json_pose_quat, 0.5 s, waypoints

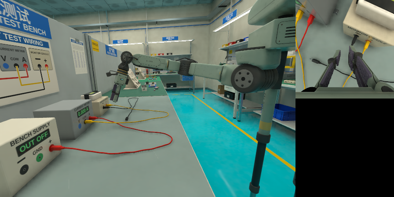R 880 -61 96, 29 23 -93, 63 -77 1, 24. Base. Camera 441 621 265, 32 -92 -22, -95 -31 -5
{"arm": {"position": [0.880, -0.061, 0.096], "rotation": [0.059, -0.925, -0.331, -0.177], "gripper": 0.024}, "base": [0.000, 0.000, 0.000]}

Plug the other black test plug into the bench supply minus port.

{"arm": {"position": [0.817, -0.039, 0.094], "rotation": [0.107, -0.793, -0.581, -0.146]}}
